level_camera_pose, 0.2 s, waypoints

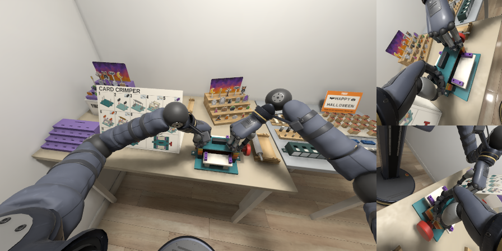R 203 410 322, -1 100 0, -95 -1 -30, 17, tips 15 30 124, 24 63 125, 7 62 124, -9 40 58, -21 40 53. L 54 409 342, 0 100 -1, -75 0 -67, 18, tips 14 -30 124, 24 -62 125, 6 -63 125, -10 -41 57, -21 -41 52. Base. Camera 521, 0 67 74, 100 0 0
R551602330499600500405499470017t500500500i500500500m500500500r500500500l500500500 L513602335500600499425500433018t500500500i500500500m500500500r500500500l500500500 B500500500

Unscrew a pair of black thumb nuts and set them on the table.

R551602331500600500426500432018t500499500i500501500m500501500r500500501l500499501 L513602336500600500460500408017t501500500i500499500m500499500r500501501l500500501
